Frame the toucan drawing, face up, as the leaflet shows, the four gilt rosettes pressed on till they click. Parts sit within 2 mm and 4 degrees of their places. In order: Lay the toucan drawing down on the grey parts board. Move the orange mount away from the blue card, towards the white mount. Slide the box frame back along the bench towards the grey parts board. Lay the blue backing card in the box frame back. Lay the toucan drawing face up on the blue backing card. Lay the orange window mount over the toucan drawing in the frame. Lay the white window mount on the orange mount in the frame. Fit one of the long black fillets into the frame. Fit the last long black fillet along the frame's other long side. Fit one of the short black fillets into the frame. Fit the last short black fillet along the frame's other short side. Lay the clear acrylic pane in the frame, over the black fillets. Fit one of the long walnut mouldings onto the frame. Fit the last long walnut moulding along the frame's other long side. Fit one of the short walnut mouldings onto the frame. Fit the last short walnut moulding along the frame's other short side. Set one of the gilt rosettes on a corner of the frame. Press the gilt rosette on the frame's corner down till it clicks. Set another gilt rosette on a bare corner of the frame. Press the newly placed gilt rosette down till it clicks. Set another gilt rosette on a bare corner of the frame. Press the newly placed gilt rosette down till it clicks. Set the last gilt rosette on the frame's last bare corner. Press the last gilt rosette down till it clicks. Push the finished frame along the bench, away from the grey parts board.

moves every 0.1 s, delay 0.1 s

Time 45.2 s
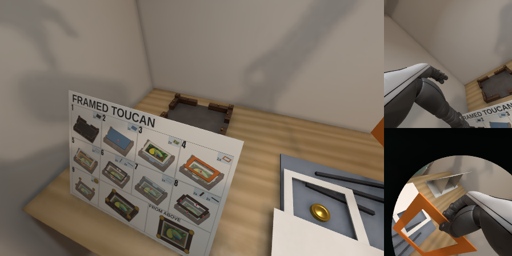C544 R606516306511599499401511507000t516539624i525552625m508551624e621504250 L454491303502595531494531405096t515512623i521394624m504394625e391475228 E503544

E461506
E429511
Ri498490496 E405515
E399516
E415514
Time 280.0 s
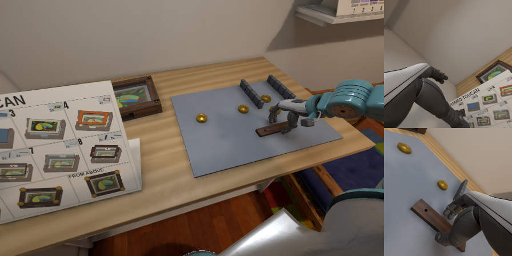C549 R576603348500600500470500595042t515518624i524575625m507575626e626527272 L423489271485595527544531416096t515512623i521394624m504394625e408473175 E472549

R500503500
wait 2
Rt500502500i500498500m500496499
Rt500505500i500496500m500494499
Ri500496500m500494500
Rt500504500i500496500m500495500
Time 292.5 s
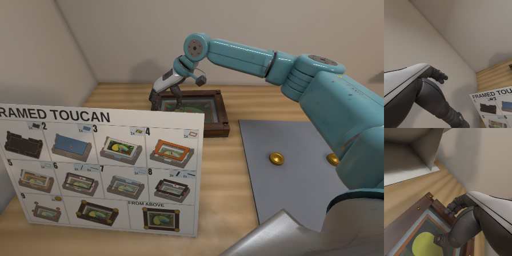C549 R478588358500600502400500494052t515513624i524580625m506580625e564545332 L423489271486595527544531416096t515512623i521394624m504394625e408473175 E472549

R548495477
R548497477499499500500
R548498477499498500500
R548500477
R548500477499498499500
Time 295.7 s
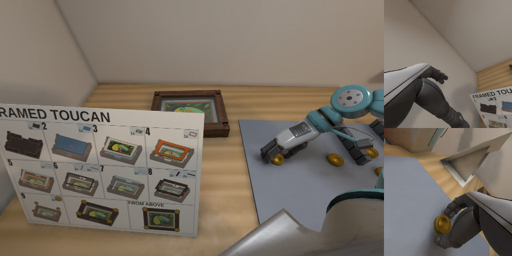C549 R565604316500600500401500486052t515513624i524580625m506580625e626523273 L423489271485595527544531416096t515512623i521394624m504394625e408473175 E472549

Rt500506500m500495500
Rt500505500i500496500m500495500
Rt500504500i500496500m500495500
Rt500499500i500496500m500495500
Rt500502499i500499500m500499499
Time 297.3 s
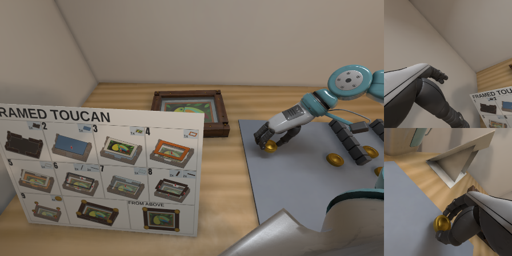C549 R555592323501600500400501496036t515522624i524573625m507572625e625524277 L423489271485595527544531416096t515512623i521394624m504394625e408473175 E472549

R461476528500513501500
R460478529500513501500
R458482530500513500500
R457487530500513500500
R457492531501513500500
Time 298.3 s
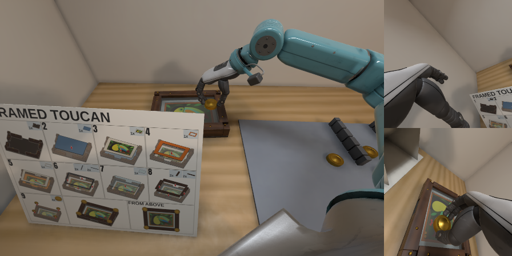C549 R508578356500600499409500542036t515522624i524573625m507572625e593542321 L423489271485595527544531416096t515512623i521394624m504394625e408473175 E472549

R457503531501513500500
R457506531501512500500e453503520
R457509531501512500500e452502517
R457512531501512500500e451503513
R457516531501513500500
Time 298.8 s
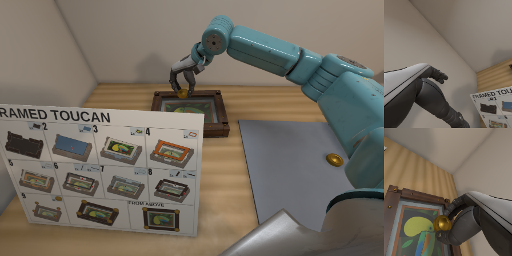C549 R485581373500600499421501561036t515522624i524573625m507572625e567545331 L423489271485595527544531416096t515512623i521394624m504394625e408473175 E472549

R458516531501513500500
R461516529501511500500
R465514526502510500500
R474511521502508500500
R483507514501505500500
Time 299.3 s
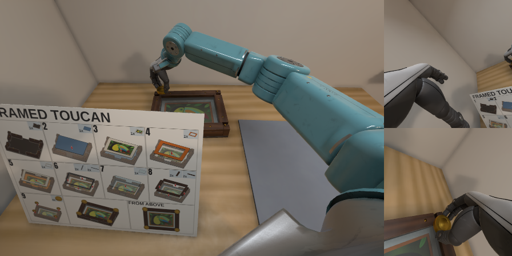C549 R466588386500600499434501575036t515522624i524573625m507572625e544546332 L423489271485595527544531416096t515512623i521394624m504394625e408473175 E472549

R492505508501503500500
R497502504
hold
hold
hold
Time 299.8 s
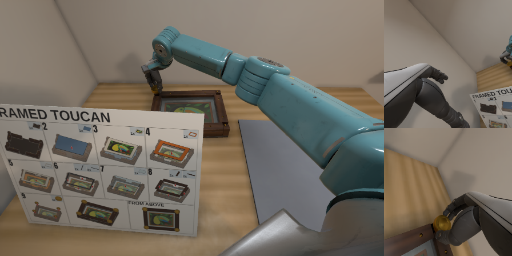C549 R460590390500600500438500579036t515522624i524573625m507572625e536546331 L423489271485595527544531416096t515512623i521394624m504394625e408473175 E472549

hold
hold
R501501500
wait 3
R500500500499500500500
R500502501497500501500
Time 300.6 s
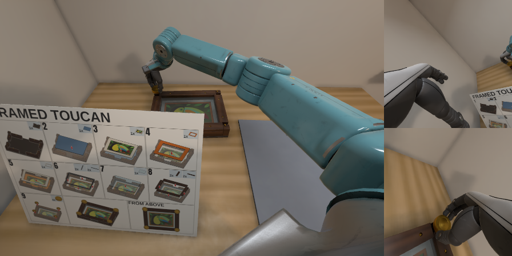C549 R461590390500600500438500579036t515522624i524573625m507572625e536546331 L423489271485595527544531416096t515512623i521394624m504394625e408473175 E472549

R500503501496500501500
R500504500
R500505500
R500505500
R500505500
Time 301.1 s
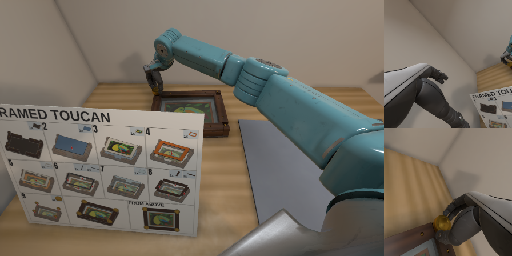C549 R461592391499600496438502579036t515522624i524573625m507572625e535546331 L423489271485595527544531416096t515512623i521394624m504394625e408473175 E472549

R500505500
R500504500
R500503500
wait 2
Rt500507499i500497499m500496499
Rt500501500i500499500m500499500
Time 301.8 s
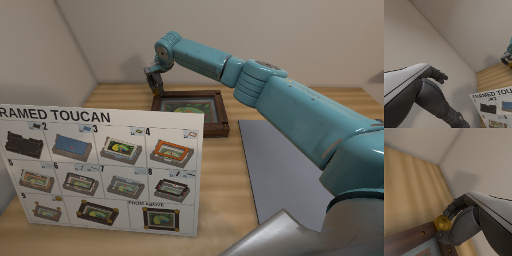C549 R461594391499600496438502579036t515521624i524572625m507572625e535547331 L423489271485595527544531416096t515512623i521394624m504394625e408473175 E472549

Rt500499500i500501500m500501500
Rt500499500i500502500m500502500
Rt500498500i500503500m500503500
Rt500498500i500503500m500503500
Rt500494500i500505500m500505500
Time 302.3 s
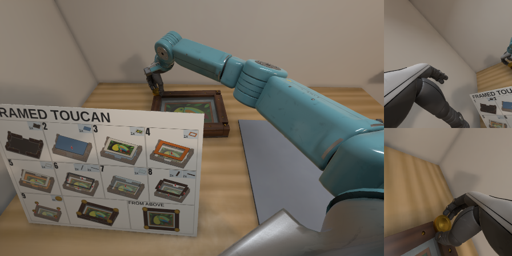C549 R461594390499600496438502579041t515519625i524575625m507575626e535547331 L423489271485595527544531416096t515512623i521394624m504394625e408473175 E472549

Rt500496500
hold
hold
R501497498501500500500
R503491495503500499500
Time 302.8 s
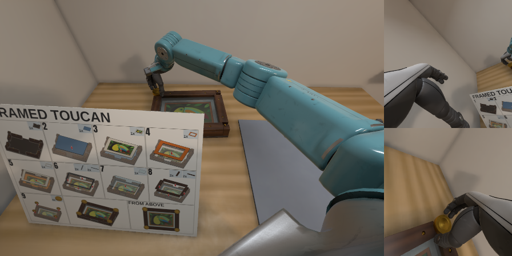C549 R461594390499600496438502579050t515515625i524579625m507579626e535547331 L423489271485595527544531416096t515512623i521394624m504394625e408473175 E472549

R508489489503500499500
R512492482e527498505
R512499483
R507504491500500500500
R502507498
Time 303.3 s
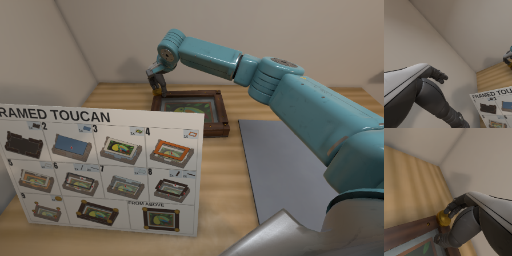C549 R465590384500600500438500579050t515515625i524579625m507579626e546547332 L423489271486595527544531416096t515512623i521394624m504394625e408473175 E472549

R500508500
R500511500
R500512500
R500512499
Rm500503502
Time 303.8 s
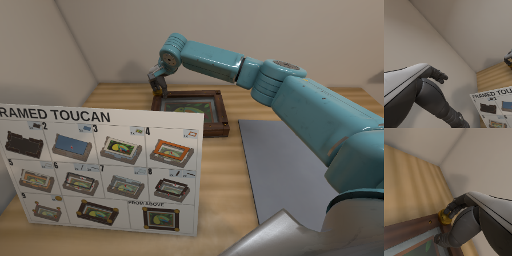C549 R465592384498600501438498579049t515515625i524579625m506578624e546548332 L423489271485595527544531416096t515512623i521394624m504394625e408473175 E472549

R501508499
R501501499m500504503
R501493499
R501485500
R500481500
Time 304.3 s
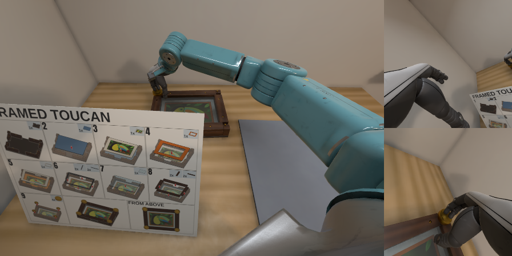C549 R466590384499600500438500579051t515514625i524580625m506581626e546547332 L423489271486595527544531416096t515512623i521394624m504394625e408473175 E472549

R500485500m500499499
R499491500
hold
hold
Rm500499500
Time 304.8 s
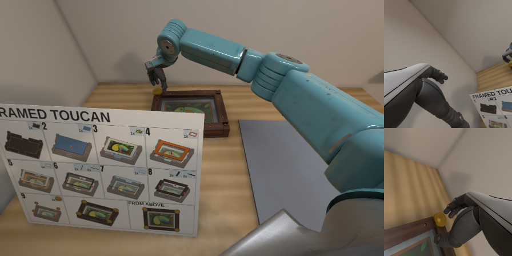C549 R465584384500600500438500579050t515514625i524580625m506580626e546545333 L423489271485595527544531416096t515512623i521394624m504394625e408473175 E472549

hold
B499499495
B498496483
R501500500 B496492465
B495489450
B494487440
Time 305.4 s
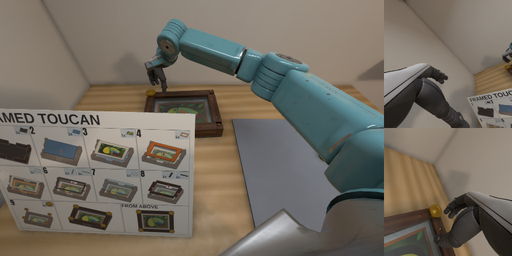C549 R466584384500600500438500579050t515514625i524580625m506579626e546545333 L423489271486595527544531416096t515512623i521394624m504394625e409473175 E472549

B493486436
B493487439
B494489448
B496492463
B498496481
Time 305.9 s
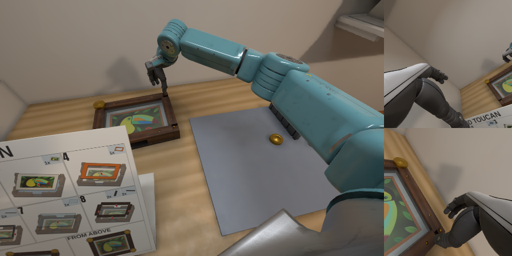C549 R465584384499600500438500579050t515514625i524580625m506579626e547545332 L423489271485595527544531416096t515512623i521394624m504394625e408473176 E472549

hold
hold
hold
hold
R502500500
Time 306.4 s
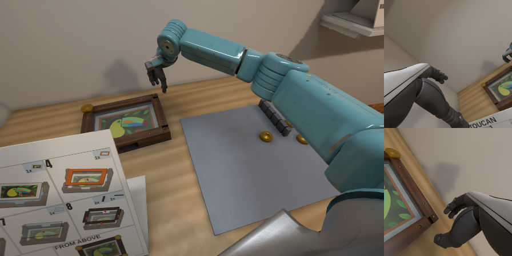C549 R465584384500600500438500579050t515514625i524580625m506579626e546545333 L423489271485595527544531416096t515512623i521394624m504394625e409473175 E472549

R508501496500498500500
R517503491500495500500
R531505486500490500500
R543506481500487500500
R549507478500486500500
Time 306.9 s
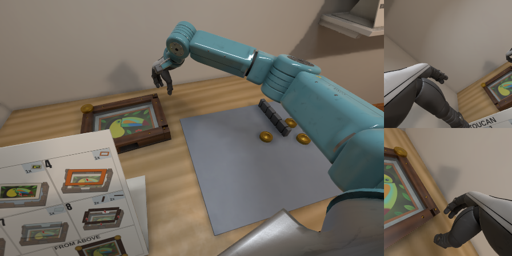C549 R475586379500600500431500572050t515514625i524580625m506579626e561547332 L423489271486595527544531416096t515512623i521394624m504394625e408473175 E472549

R550507476499485500500
R550507476499485500500
R550508477499485500500
R550508477499485499500e549492477
R550507477499485499500e545490475
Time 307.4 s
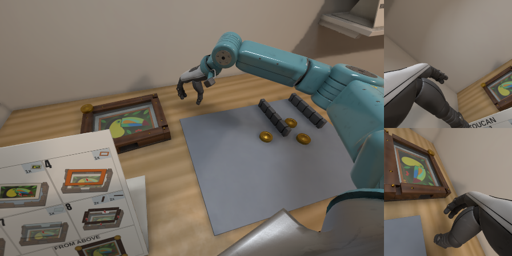C549 R501589367499600500414499551050t515514625i524580625m506579626e589547322 L423489271486595527544531416096t515512623i521394624m504394625e408473175 E472549

R550507477499485500500e543488472
R550508477499485500500
R550507477499485500500
R549507477499485500500
R549507477500486500500
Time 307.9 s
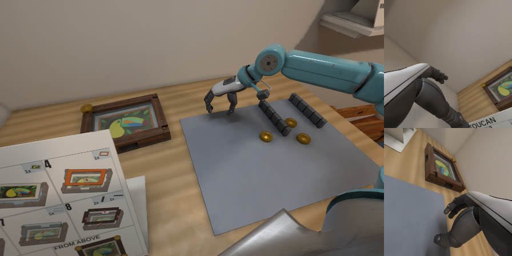C549 R527593355500600500404500527050t515514625i524580625m506579626e610539306 L423489271486595527544531416096t515512623i521394624m504394625e408473175 E472549

R550507477500486500500
R550507477499485499500
R549507478499485499500
R545507480499487500500
R538506483499489500500
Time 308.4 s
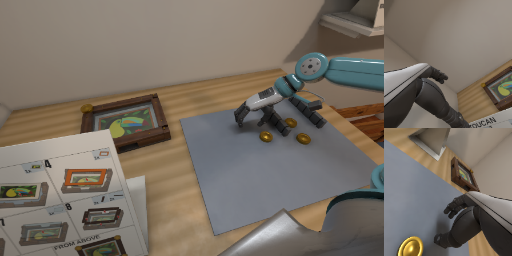C549 R553596343500600500400500501050t515514625i524580625m506579626e620528291 L423489271486595527544531416096t515512623i521394624m504394625e408473175 E472549

R527504488500492500500
R517503493500495500500
R508501497
hold
R500500500
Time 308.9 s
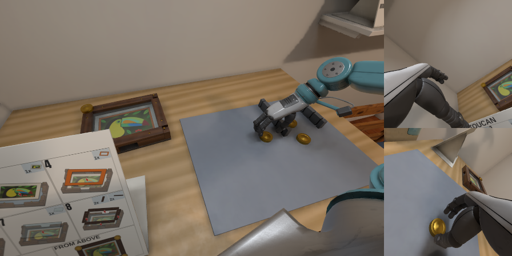C549 R563598338499600500400499490050t515514625i524580625m506579626e621526287 L423489271485595527544531416096t515512623i521394624m504394625e408473175 E472549

hold
hold
hold
R499500500
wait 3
R499506501500499499500
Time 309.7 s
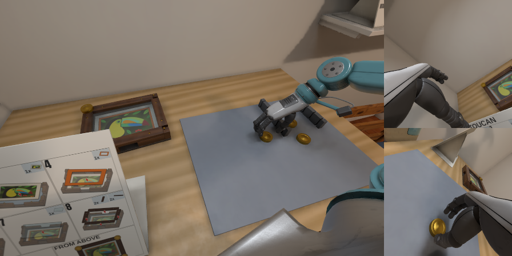C549 R563598338500600500400500491050t515514625i524580625m506579626e621526287 L423489271485595527544531416096t515512623i521394624m504394625e408473175 E472549

R499512501
R499514500
R500513500
R500508500
hold
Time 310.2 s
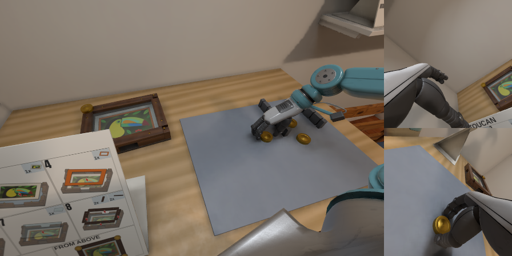C549 R563604338500600500401500490050t515514625i524580625m506579626e621527289 L423489271485595527544531416096t515512623i521394624m504394625e408473175 E472549

R500500500
hold
Rt500503500i500497500m500497500
Rt500505500i500495500m500495500
Rm500495500
Rt500505500i500495500m500495500
Rt500504500i500495500m500495500
Rt500499500i500495500m500499500
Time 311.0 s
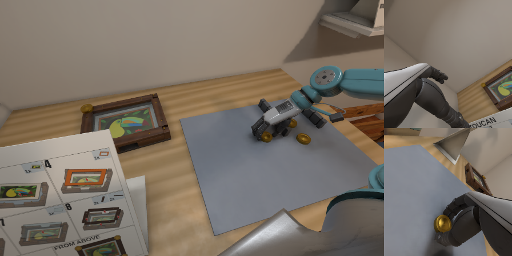C549 R563604338500600500401500490041t515518625i524575625m506574626e621528289 L423489271485595527544531416096t515512623i521394624m504394625e408473175 E472549

Rt500503499i500499500m500498499
Rt501509498i499498499m500496498
Rt501516497i499496499m500494498
Rt501516497i499494499m500494498
Ri499493499m500493498
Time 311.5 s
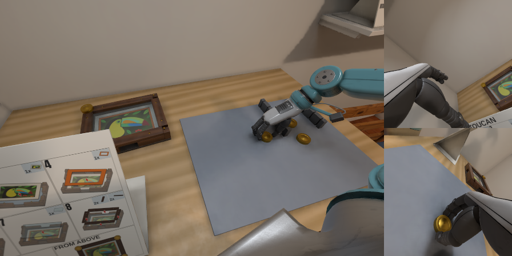C549 R563604338500600500401500490038t515520624i524573625m506572625e621528289 L423489271485595527544531416096t515512623i521394624m504394625e408473175 E472549

R498496500
R495491499
R486487498
R475485497
R462488495
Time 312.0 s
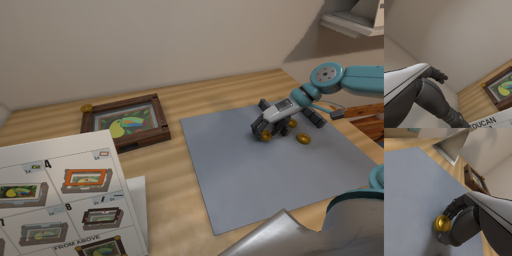C549 R560601338501600500401501490036t515521624i524572625m506572625e621527289 L423489271485595527544531416096t515512623i521394624m504394625e408473175 E472549

R452492494
R447495493
R446496493
R446496492
R446495492e475522531
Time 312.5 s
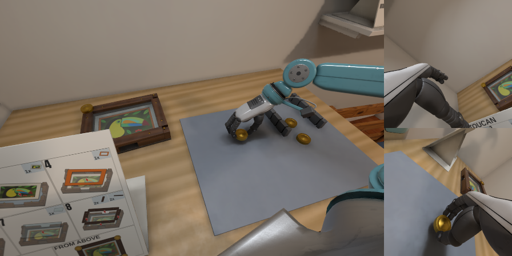C549 R536596335501600500401501490036t515521624i524572625m506572625e615535299 L423489271485595527544531416096t515512623i521394624m504394625e409473175 E472549

R446495492e470521532
R446495493e466519532
R446496492e462518531
R446496493
R446496493
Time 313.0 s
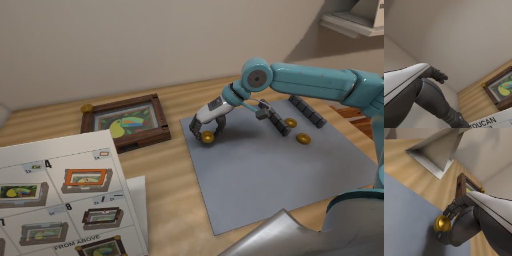C549 R507594331501600500401501490036t515521624i524572625m506572625e599546316 L423489271485595527544531416096t515512623i521394624m504394625e408473175 E472549

R446495493
R446495492500500501500
R446496492
R446496492e447503514
R446496492
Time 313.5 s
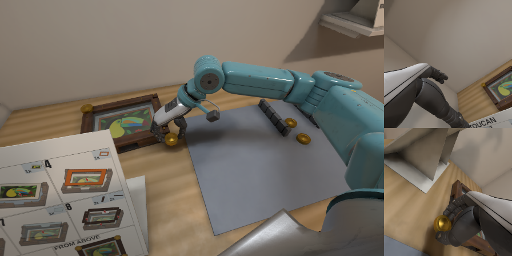C549 R478592327501600500401501490036t515521624i524572625m506572625e572553328 L423489271485595527544531416096t515512623i521394624m504394625e409473175 E472549

R446495493
R446495493
R446496493
R446496493
R446496493
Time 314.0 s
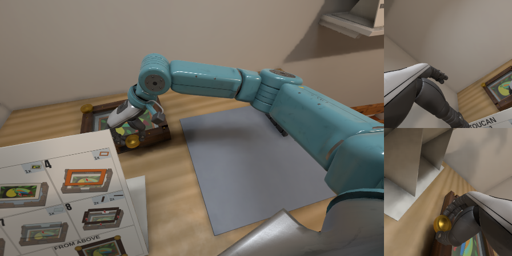C549 R449590323501600500401501490036t515521624i524572625m506572625e543553331 L423489271485595527544531416096t515512623i521394624m504394625e409473175 E472549

R447495493e448490487
R448497493e450488484
R451498494e453491480
R462503495
R474506497
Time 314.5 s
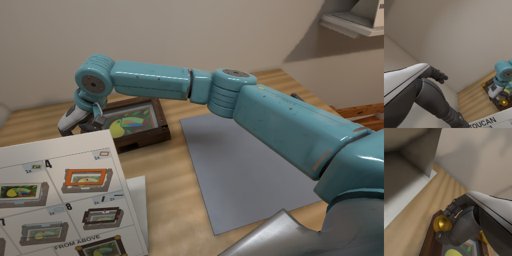C549 R419588319501600499401501490036t515521624i524572625m506572625e512548321 L423489271485595527544531416096t515512623i521394624m504394625e409473175 E472549

R485507499
R492505500e493497496
R497503501e498496500
hold
hold
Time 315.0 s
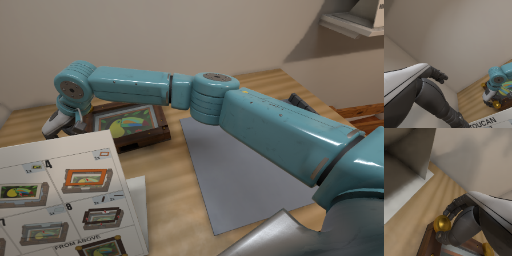C549 R413591318500600500401500490036t515521624i524572625m506572625e508548318 L423489271485595527544531416096t515512623i521394624m504394625e408473175 E472549

hold
hold
R500501501499500500500
R500503502e500499501
R499504502499500501500e500497501
R500504501e501497502
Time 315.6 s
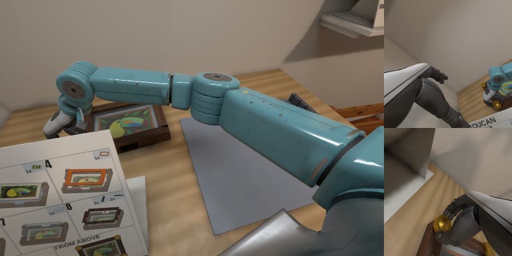C549 R413591318500600499401500490036t515521624i524572625m506572625e508547319 L423489271485595527544531416096t515512623i521394624m504394625e408473175 E472549

R500503500e500496501
R500504500e500497501
R500504500e500497501
R500505500e500498501
R499499500e499501499
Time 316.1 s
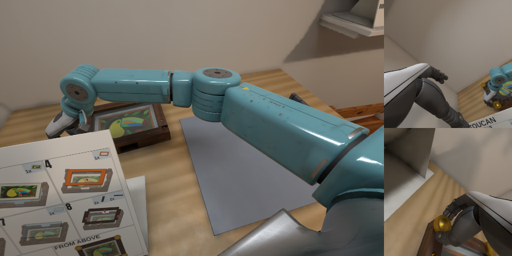C549 R413593319499600499401499490036t515521624i524572625m506572625e509546319 L423489271485595527544531416096t515512623i521394624m504394625e408473175 E472549

hold
hold
hold
hold
hold
